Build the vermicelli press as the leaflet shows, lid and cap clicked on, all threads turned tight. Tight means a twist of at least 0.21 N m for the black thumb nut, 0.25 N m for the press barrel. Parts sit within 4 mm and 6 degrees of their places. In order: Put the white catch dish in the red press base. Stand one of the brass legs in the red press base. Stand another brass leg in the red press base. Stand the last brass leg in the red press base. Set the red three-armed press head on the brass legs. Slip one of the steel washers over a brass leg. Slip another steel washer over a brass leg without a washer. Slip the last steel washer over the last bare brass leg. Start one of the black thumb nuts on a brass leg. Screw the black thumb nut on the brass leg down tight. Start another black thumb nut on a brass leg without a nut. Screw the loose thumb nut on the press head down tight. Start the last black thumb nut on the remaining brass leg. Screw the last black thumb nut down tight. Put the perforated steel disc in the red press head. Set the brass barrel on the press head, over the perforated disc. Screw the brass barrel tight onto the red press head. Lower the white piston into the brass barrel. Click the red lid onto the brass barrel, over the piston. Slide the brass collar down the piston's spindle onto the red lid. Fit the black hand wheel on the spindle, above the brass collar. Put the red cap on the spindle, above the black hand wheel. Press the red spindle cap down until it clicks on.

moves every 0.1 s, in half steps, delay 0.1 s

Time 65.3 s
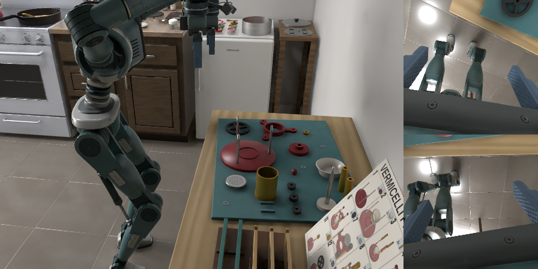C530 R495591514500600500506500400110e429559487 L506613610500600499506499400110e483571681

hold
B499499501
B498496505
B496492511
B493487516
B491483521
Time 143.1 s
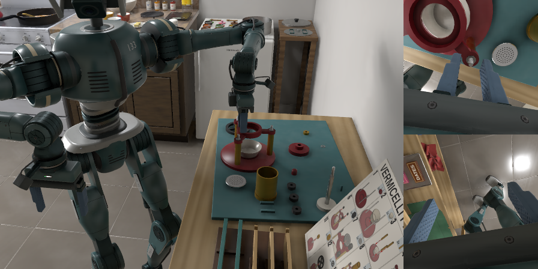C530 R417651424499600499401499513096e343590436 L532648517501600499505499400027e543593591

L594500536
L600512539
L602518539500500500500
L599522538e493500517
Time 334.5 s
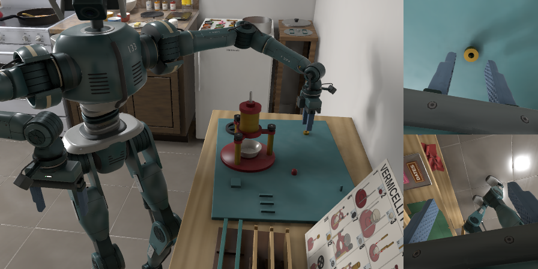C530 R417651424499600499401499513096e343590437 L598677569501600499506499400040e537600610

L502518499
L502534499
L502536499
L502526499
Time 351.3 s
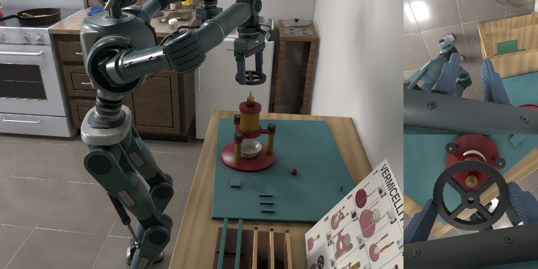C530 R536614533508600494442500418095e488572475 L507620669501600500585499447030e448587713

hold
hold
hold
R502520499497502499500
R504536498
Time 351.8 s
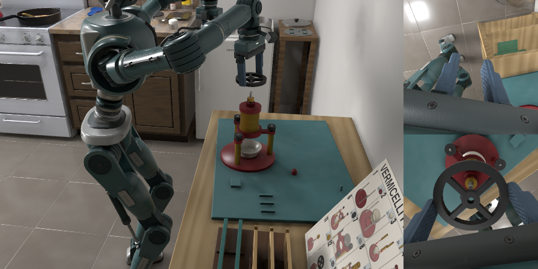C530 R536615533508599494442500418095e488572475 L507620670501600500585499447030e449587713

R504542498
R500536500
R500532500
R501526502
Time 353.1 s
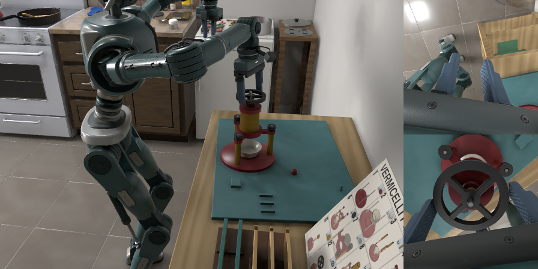C530 R537629532509599493442499419104e490578474 L507620670501600500585499447030e449587713

hold
hold
R500476500
R503454496500500500460e494476506
R525454482500498500460
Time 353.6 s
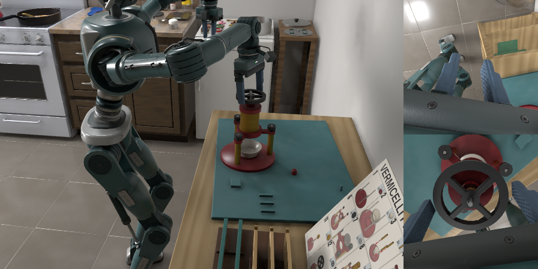C530 R537627532509599493442499419106e490578474 L507620670501600500585499447030e449587713

R550466462501496502460
R569478447502492504500
R581486439502490504500
R583496438501490502500
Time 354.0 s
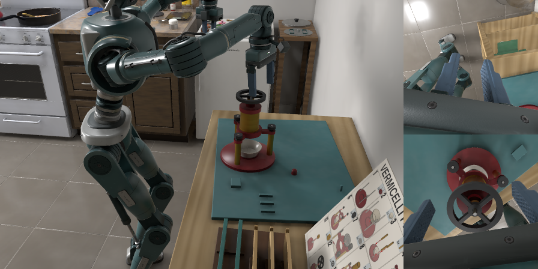C530 R546619525507600494444499417106e490575475 L507620670501600500585499447030e449587713

R579510440501492502460
R574536443501492502460
R563562453501490502460
R546584467501490502465
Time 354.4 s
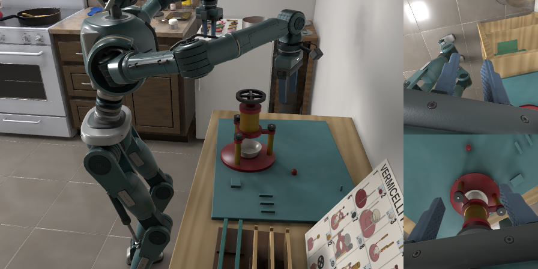C530 R564622512505600496450499413071e495579480 L507620670501600500585499447030e449587713

R529598478501490502500
R518604486501490502500
R510606493501490502500e510540502
R505604497501490502500
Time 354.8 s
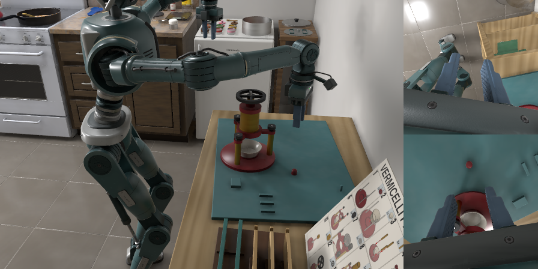C530 R571642507503600498457499410036e499588482 L507620670501600500585499447030e449587713

R504604498501492502500
R502604499501492502500
R500600500501494502500
R500580500501496502500
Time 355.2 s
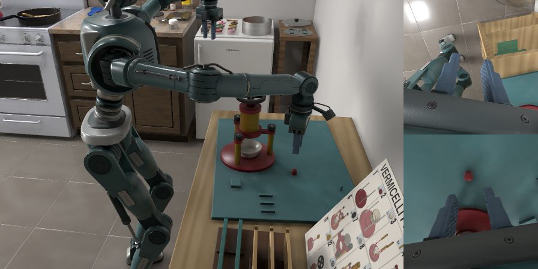C530 R572665506501600499463499407036e501598483 L507620670501600500585499447030e448587713

R500558500
R500528500
hold
hold
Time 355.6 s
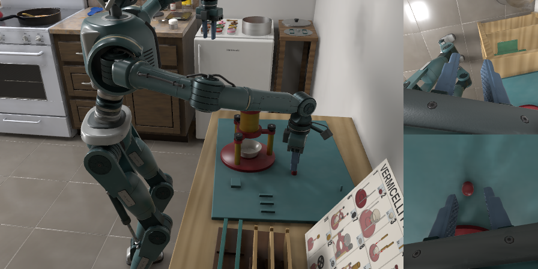C530 R572678507500600500465500406036e502604485 L507620670501600500585499447030e448587713

hold
R500500500
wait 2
R502518504
R506534506
R505536504
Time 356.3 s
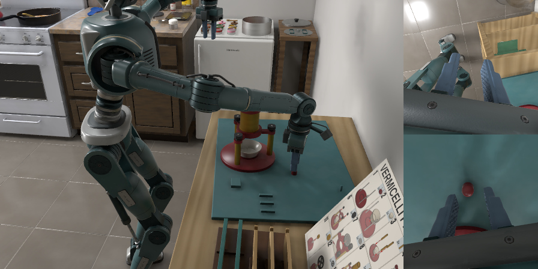C530 R572679507500600500465500406036e502605486 L507620670501600500585499447030e449587713

R504528503
R500516500
hold
hold
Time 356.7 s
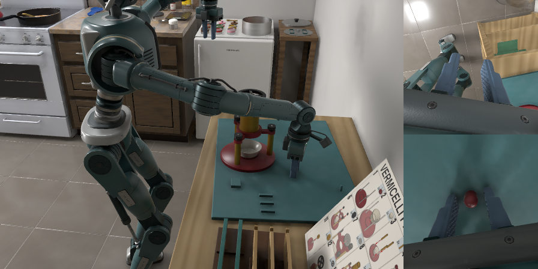C530 R572685507500600500465500406036e503608488 L507620670501600500585499447030e449587713

R500500500500498500464
hold
hold
hold
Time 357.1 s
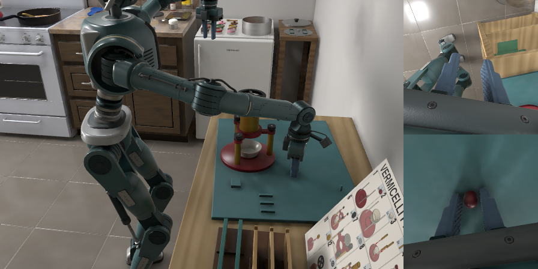C530 R572685507500600500466500406021e503608488 L507620670501600500585499447030e449587713

hold
hold
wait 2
R500470500500498500500
R500438500500496500500
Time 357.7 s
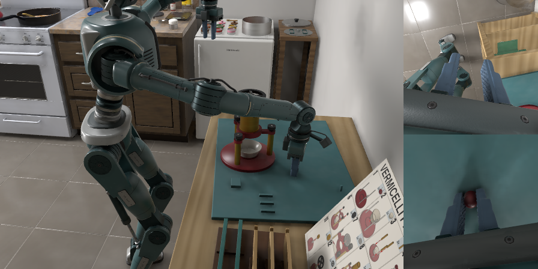C530 R572685507500600500466500406016e503608488 L507620670501600500585499447030e449587713

R500414500500492500500
R499404503500488500500
R497396504500488500500e494446489
R495394503501486502500
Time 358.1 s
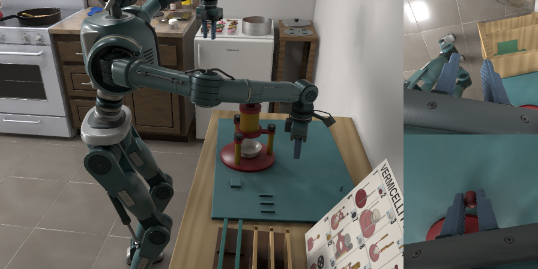C530 R572666508501600500472500404016e502600484 L507620670501600500585499447030e449587713

R493394504499486503500
R490396507501486502500
R484398513500486500500
R477402517500486500500
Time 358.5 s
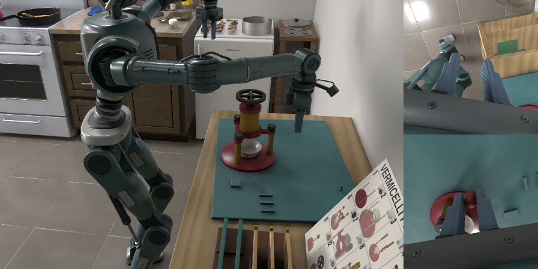C530 R571643509500600500483500402016e500589483 L507620670501600500585499447030e449587713

R464408526500486500500
R453418534501486502500
R441430543501486502500
R431444550500486500500e476468481
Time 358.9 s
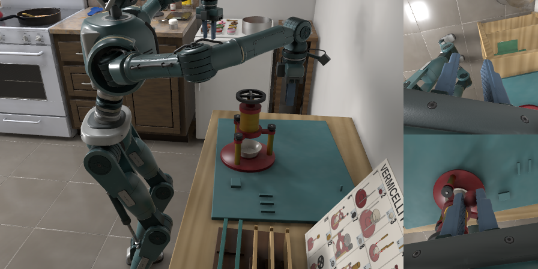C530 R562623515500600500493500400016e496581481 L507620670501600500585499447030e449587713

R424458554500486500500
R421468556501488502500
R424480557501490502500
R435492548501492502500
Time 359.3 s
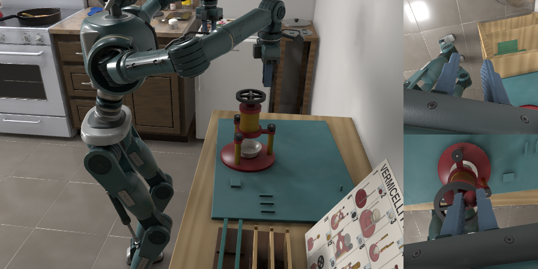C530 R545615526501600499503499400016e491576477 L507620670501600500585499447030e448587713

R456510532501494502500
R481524515
R494522506
hold
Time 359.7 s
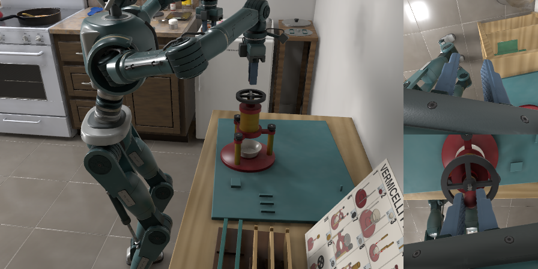C530 R537617532500600500507500400016e490576475 L507620670501600500585499447030e448587713

hold
hold
hold
R500514500
R499528503498500501500
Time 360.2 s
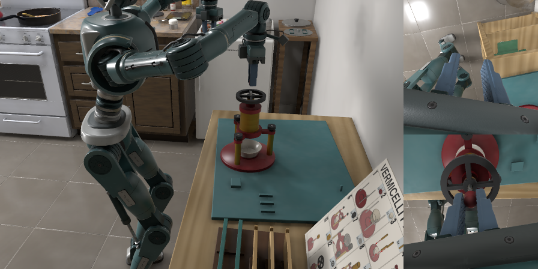C530 R537618532500600500507500400016e490576475 L507620670501600500585499447030e448587713

R499532503
R500526500e499502498
R500520500
R500514500
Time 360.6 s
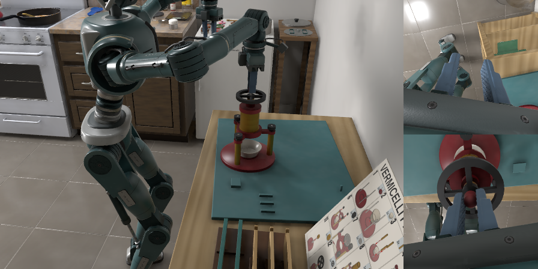C530 R537624533499600499507499400016e490578475 L507620670501600500585499447030e448587713

R500510500
hold
hold
hold
R500506500
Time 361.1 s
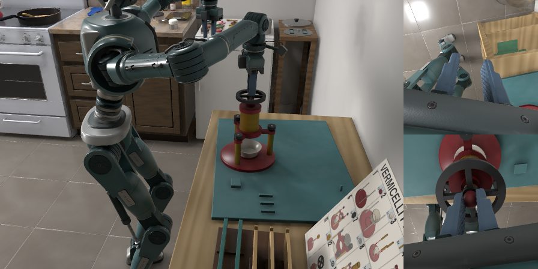C530 R537626533499600499507499400016e490578474 L507620670501600500585499447030e448587713

R500512500
R500518500
R500522500
R500524500
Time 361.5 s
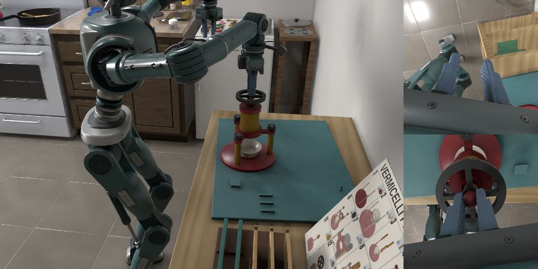C530 R537626533500600499506499400016e490579474 L507620670501600500585499447030e449587713

hold
hold
R499508498
R499494498
R500492500
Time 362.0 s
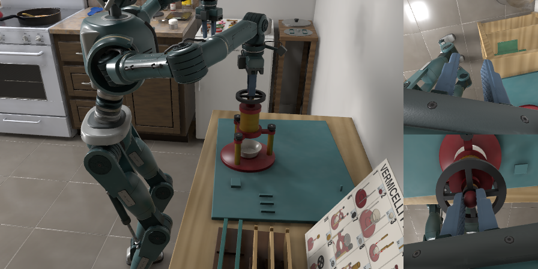C530 R537626533500600499507499400016e490579474 L507620670501600500585499447030e448587713

hold
hold
hold
hold
R500502500
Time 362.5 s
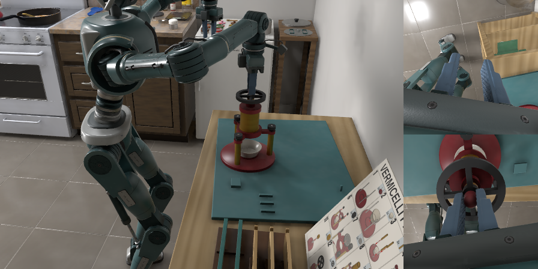C530 R537625533499600499507499400016e490578474 L507620670501600500585499447030e449587713

R500506500
hold
hold
hold
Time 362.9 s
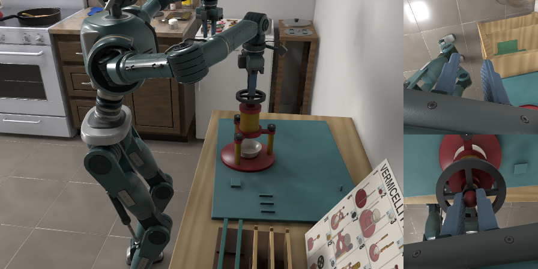C530 R537626533499600499507499400016e491579474 L507620670501600500585499447030e449587713

R500500500500500500510
hold
hold
hold
R500494500
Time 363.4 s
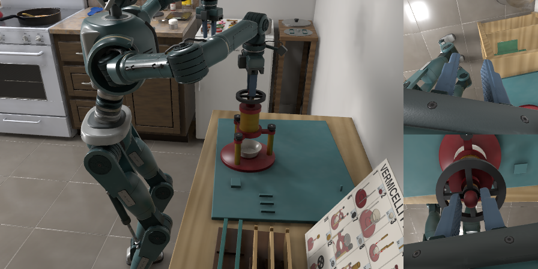C530 R537626533499600499507499400026e491579474 L507620670501600500585499447030e449587713

R500484500
R500476500
R500476500
R500482500
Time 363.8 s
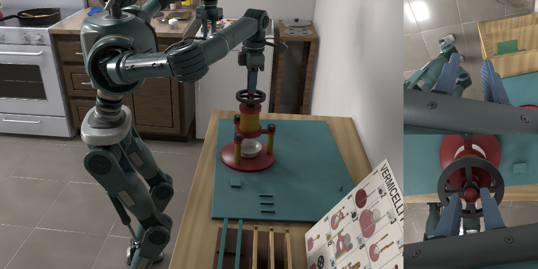C530 R537623533499600499507499400026e490578475 L507620670501600500585499447030e449587713

hold
hold
R500500500500500500474
hold
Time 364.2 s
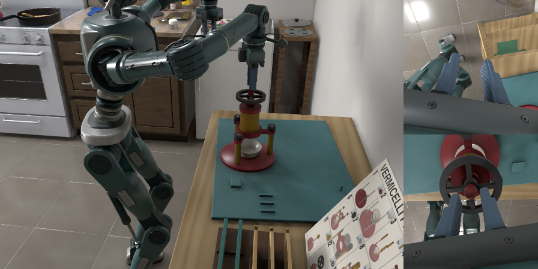C530 R537620533499600499507499400026e490577475 L507620670501600500585499447030e448587713

hold
hold
hold
hold
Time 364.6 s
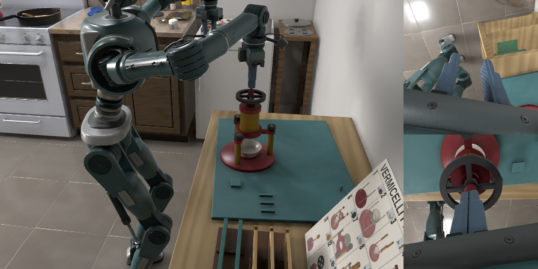C530 R537620533499600499507499400000e490577475 L507620670501600500585499447030e448587713

R500502500
R500508500
R500516500
R500518500
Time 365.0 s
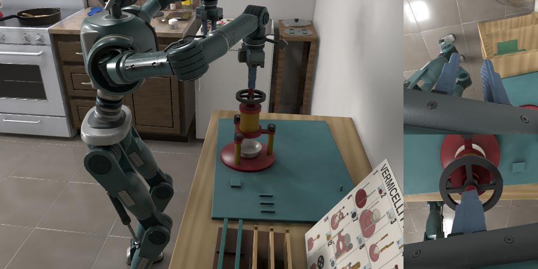C530 R537621533499600499507499400000e490577475 L507620670501600500585499447030e449587713

R500520500
R501528497
R501534497
hold
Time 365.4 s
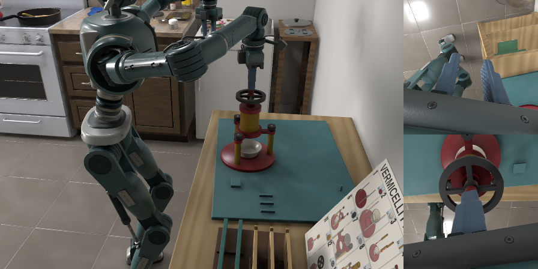C530 R537622533501600499506499400000e490578474 L507620670501600500585499447030e448587713

R500534500
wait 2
R502522499
R502512499
R500502500
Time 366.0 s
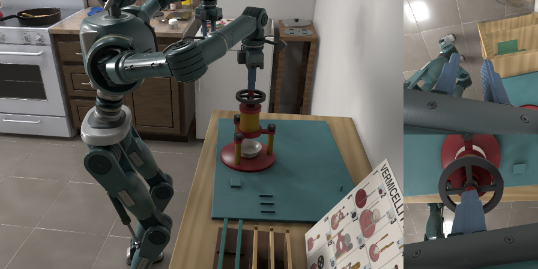C530 R537622533501600499506499400000e490578475 L507620670501600500585499447030e448587713

R500494500501500502527
R500492500
hold
R500498500
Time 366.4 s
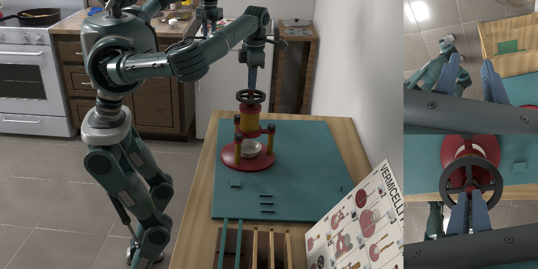C530 R537621533499600499506499400011e491578475 L507620670501600500585499447030e449587713

hold
hold
hold
R500510500e497496499
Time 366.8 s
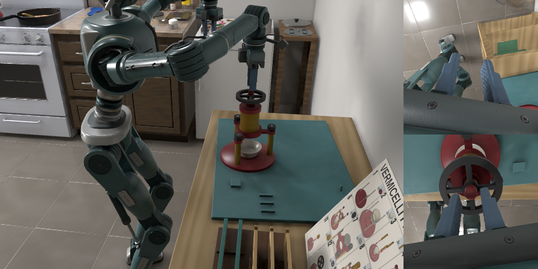C530 R537621533499600499507499400027e491578475 L507620670501600500585499447030e449587713

R500520500
R500524500
R500524500
R500514500
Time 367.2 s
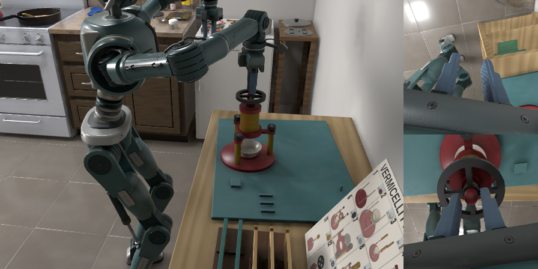C530 R537625533499600499507499400027e490578474 L507620670501600500585499447030e449587713

R500504500
hold
R500500500500500500473
hold
hold
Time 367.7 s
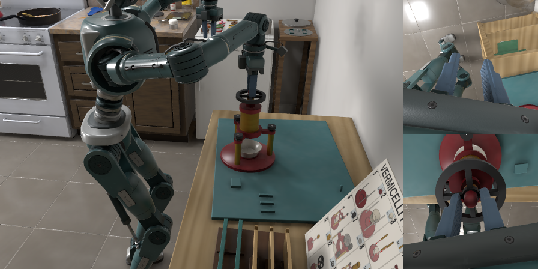C530 R537626533499600499507499400021e490579474 L507620670501600500585499447030e449587713

hold
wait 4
R500496500
R500492500
hold
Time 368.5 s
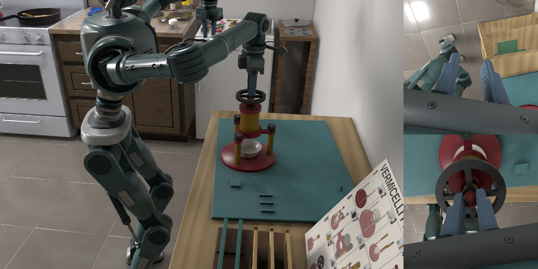C530 R537626533499600499506499400016e490579474 L507620670501600500585499447030e449587713

hold
hold
R500502500
R500506500
hold
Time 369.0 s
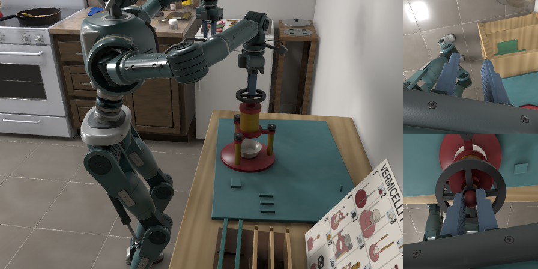C530 R537625533499600499507499400016e490579474 L507620670501600500585499447030e449587713

hold
hold
R500500500500500500510
hold
hold
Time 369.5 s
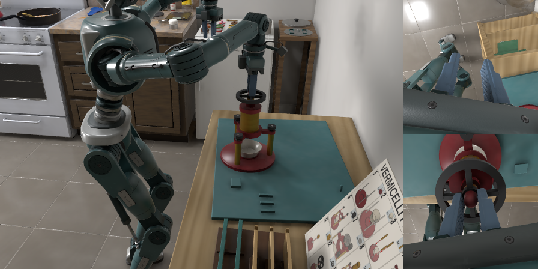C530 R537626533499600499507499400024e490579474 L507620670501600500585499447030e449587713

hold
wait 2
R500468500
R495438496
R476430476
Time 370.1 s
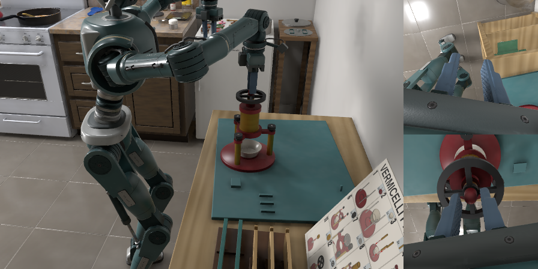C530 R537621532499600499506500400026e490578475 L507620670501600500585499447030e449587713

R456442451500500500540
R440466430500500500540
R433490425500500500540
R442500433498500501540e436516448
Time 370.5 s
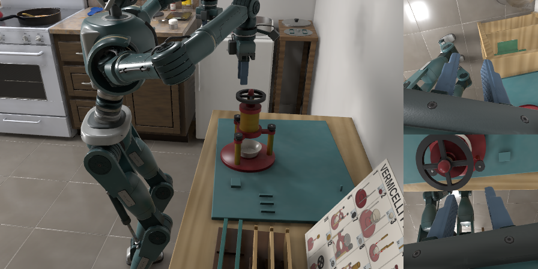C530 R527611521500600499507499400043e482576467 L507620670501600500585499447030e449587713

R454502448499500503540
R474500473501500502540
R491500491500500500540
R500500500498500501535
